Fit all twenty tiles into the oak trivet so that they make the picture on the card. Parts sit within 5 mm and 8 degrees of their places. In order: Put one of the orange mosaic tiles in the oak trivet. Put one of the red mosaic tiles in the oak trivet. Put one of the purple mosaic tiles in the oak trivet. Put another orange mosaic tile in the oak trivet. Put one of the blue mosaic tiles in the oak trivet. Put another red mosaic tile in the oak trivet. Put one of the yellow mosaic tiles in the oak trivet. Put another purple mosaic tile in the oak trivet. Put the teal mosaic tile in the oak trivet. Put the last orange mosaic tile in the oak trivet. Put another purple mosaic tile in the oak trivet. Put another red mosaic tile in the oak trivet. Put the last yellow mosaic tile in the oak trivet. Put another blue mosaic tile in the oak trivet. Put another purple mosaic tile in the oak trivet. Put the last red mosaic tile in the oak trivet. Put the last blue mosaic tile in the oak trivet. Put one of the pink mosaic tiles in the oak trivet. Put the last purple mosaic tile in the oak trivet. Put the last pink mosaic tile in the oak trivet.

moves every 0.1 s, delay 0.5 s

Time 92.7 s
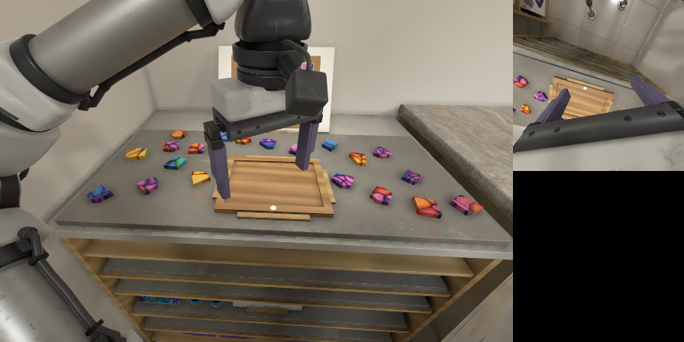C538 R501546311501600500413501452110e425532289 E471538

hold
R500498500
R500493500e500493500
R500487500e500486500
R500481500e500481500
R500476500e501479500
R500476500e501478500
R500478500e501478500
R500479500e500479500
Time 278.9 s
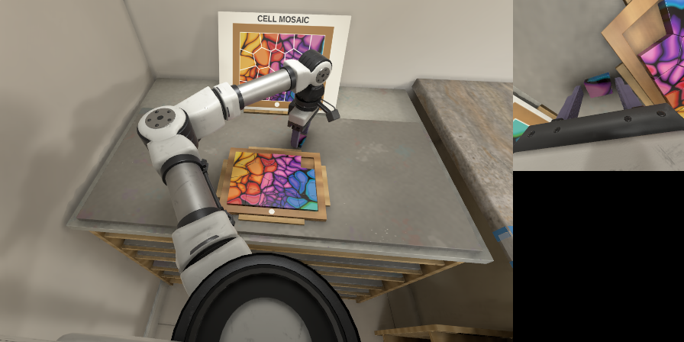C553 R532628382501600501446501416059e456574330 E505553

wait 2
R500495500
R500489498500499500500
R502483484500492500500
R505481467500485500500
R507488451499478500500
R508496445499475500500e487500492
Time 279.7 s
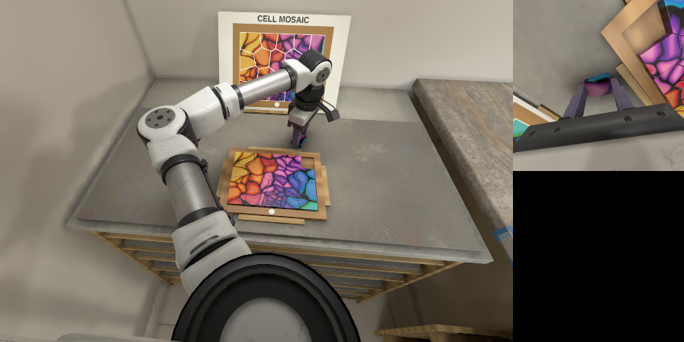C553 R532627382501600501446501416044e456574330 E505553

R505502458499481500500e490505494
R503504477499490500500
R501503491499496500500
hold
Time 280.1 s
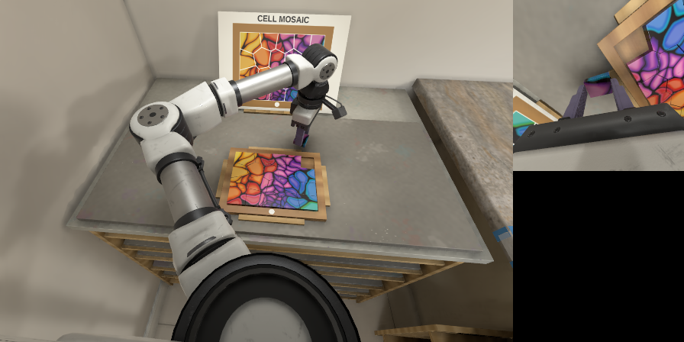C553 R533621375501600501456502410044e454571329 E505553

hold
hold
hold
hold
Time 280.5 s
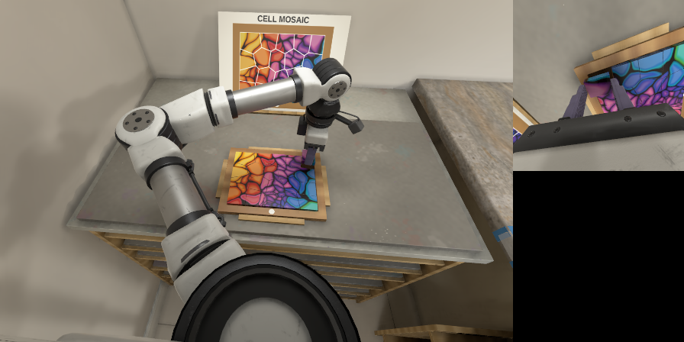C553 R535621357501600501481501402044e450572326 E505553

hold
R501501500500499500500
R501502500
R501503500
R500504500
R499505499
R498504499
R498503500
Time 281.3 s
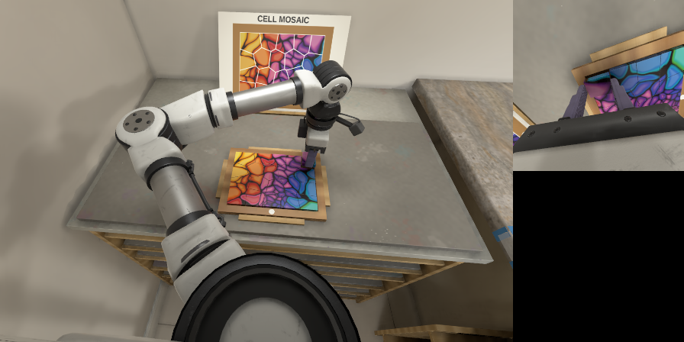C553 R535621357501600500483500401044e450572326 E505553

R499503500
hold
R500501500500500500510
R500501500500500500503
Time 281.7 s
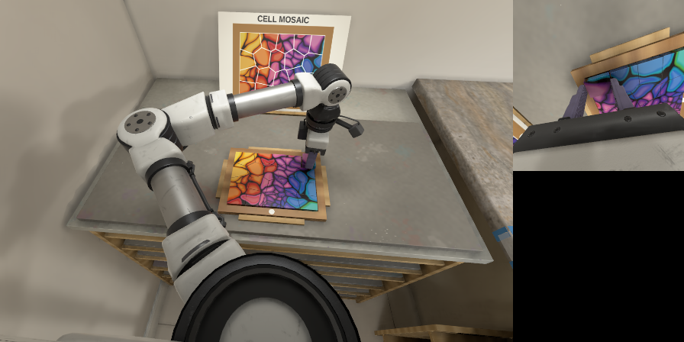C553 R535623357501600500483500401044e450573326 E505553

hold
hold
hold
hold
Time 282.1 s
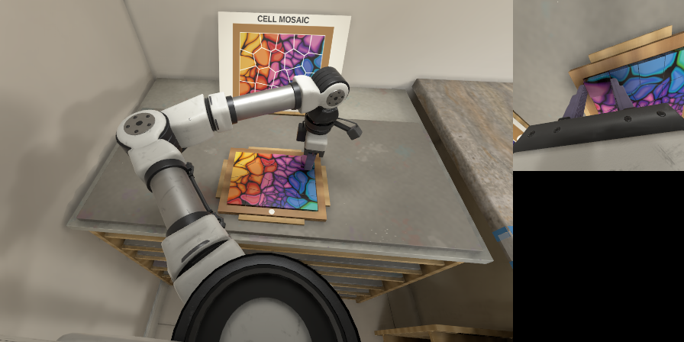C553 R535624356501600500483500401044e449573326 E505553

hold
R500494500
R500489500500500500540
R499484500500500500540
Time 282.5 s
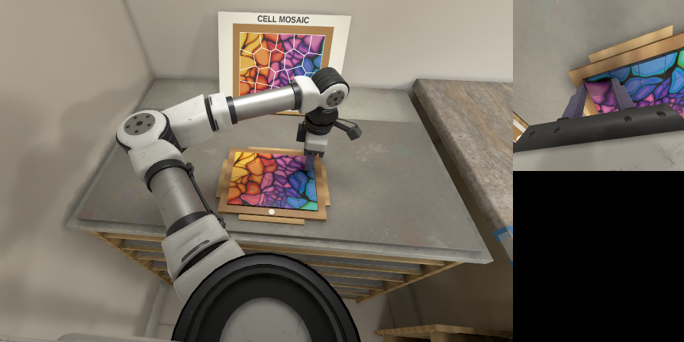C553 R535625356501600500483500401047e449574326 E505553

R498479500500500500540
R495470501500500500540
R493461501500500500540
R491453501500500500540e497461492
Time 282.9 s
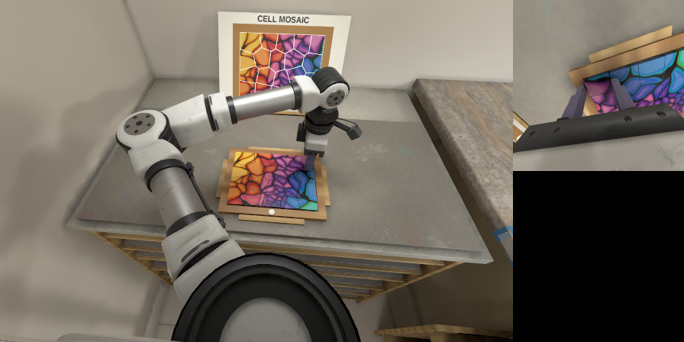C553 R535624356501600500483500401047e449573326 E505553

R491448501500500500540e497454489
R491446500500500500540e499452486
R491449500500500500540e500461487
R493458501500500500530e502474491
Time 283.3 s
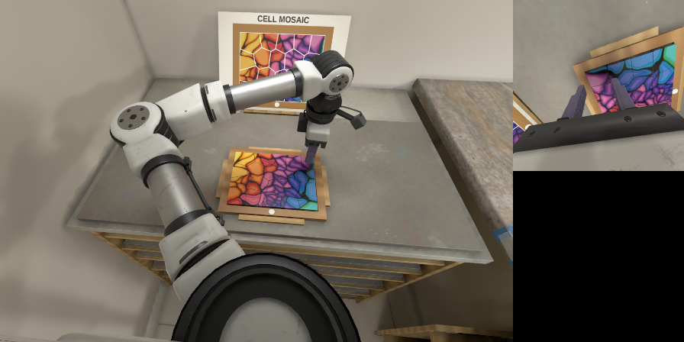C553 R534614357501600500483500401047e449568326 E505553

R495469501
R497482501
R498491500
R499497500
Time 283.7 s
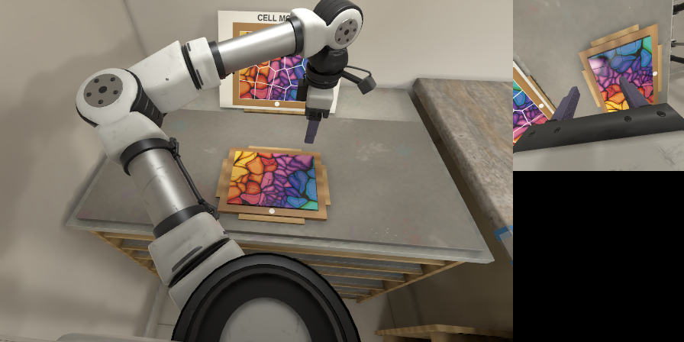C553 R530592357501600501483501401080e448549321 E505553

hold
R500500500
hold
hold
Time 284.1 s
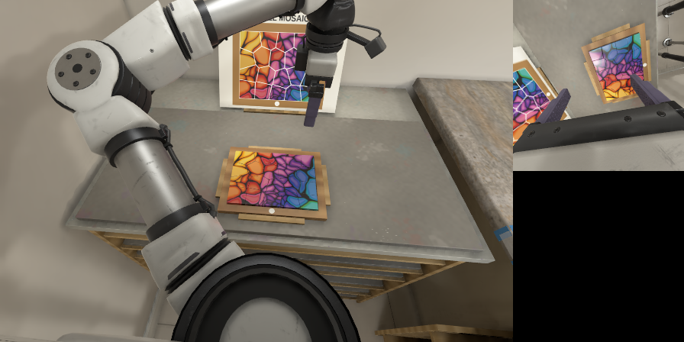C553 R528577357501600501483501401110e448541318 E505553

hold
hold
hold
hold
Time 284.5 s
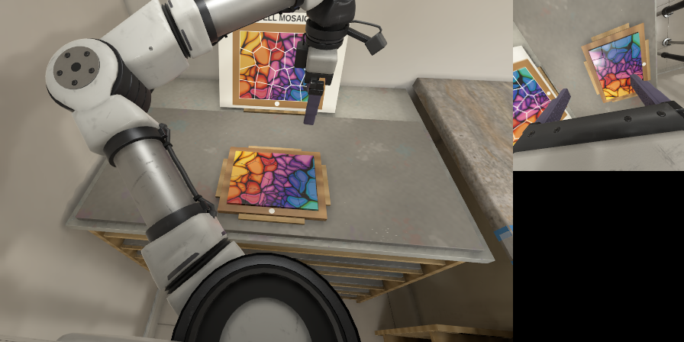C553 R527576357501600501483501401110e448541318 E505553

hold
hold
hold
hold
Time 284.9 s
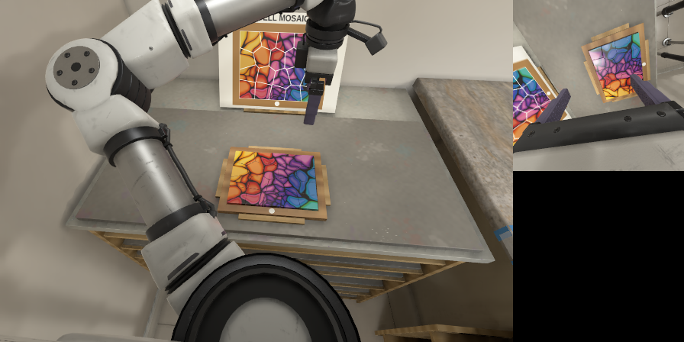C553 R527576357501600501483501401110e448541318 E505553

hold
hold
hold
hold
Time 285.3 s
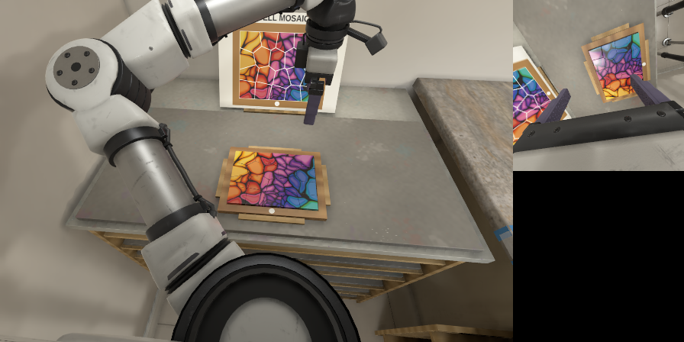C553 R527576357501600501483501401110e448541318 E505553

done
